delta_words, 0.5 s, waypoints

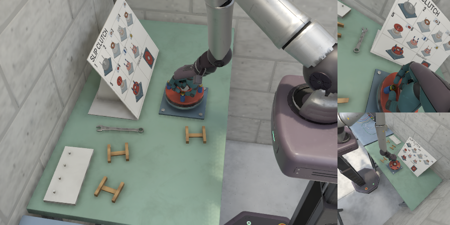R 49 925 962, 0 100 0, -89 0 46, 9, tips 18 30 106, 18 64 108, 6 44 74, -10 41 65, -21 39 59. Base. Camera 1875, 0 73 69, 100 0 0

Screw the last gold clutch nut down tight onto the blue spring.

R right 12 away 3 open 1t500500500i500500500m500500500r500499501l501500499 B500500500
